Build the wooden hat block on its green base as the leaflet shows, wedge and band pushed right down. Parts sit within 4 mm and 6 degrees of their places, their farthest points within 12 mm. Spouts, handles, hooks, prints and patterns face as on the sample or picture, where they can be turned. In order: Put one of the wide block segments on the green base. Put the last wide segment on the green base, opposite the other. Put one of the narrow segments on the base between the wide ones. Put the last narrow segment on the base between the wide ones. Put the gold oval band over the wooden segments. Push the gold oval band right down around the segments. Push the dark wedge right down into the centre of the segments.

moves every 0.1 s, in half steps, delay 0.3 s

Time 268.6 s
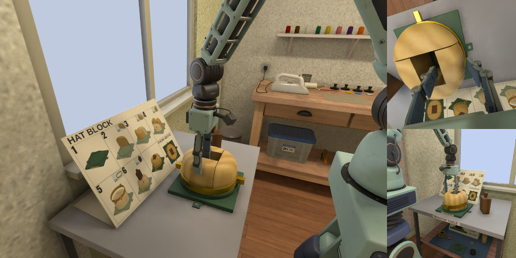C525 R510586388500600500464500407069e550451344

R546532574
R534562552
R517578525e460538541
R505576508e460538534
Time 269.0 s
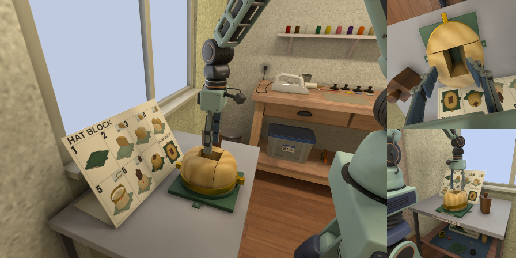C525 R518582401500600500464500407069e554449349

R501562498e470530526
R501548498
R501538498
R499534497
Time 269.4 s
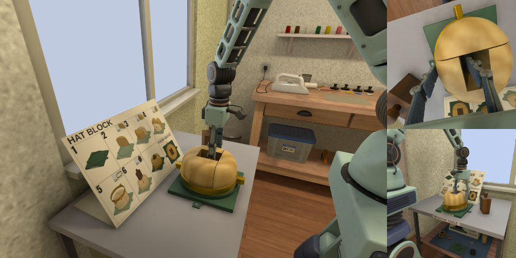C525 R521598406500600499464500407069e547457358

R499520497
hold
R499508497
hold
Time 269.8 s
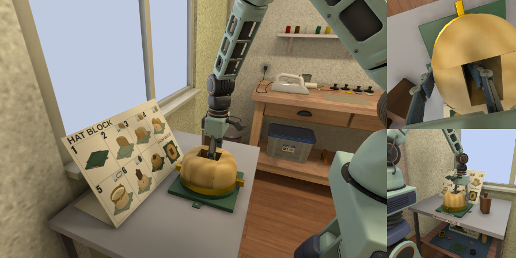C525 R521605406500600501464501407069e543462362

R499504497
R499484497
R501460498
R502424501
